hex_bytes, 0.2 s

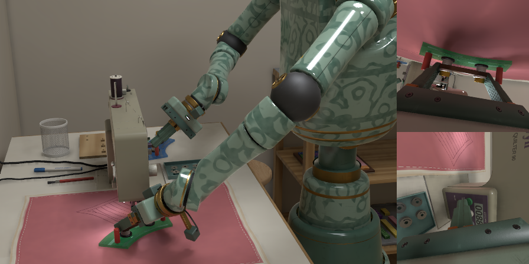R -127 597 1642, -74 62 -25, -58 -78 -21, 0. L -150 661 1313, -59 59 56, -69 -1 -72, 94. Base. Camera 696, -1 33 94, 100 2 0

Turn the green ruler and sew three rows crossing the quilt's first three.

7F97F6800800800800FFF80080080080080080037D800800800
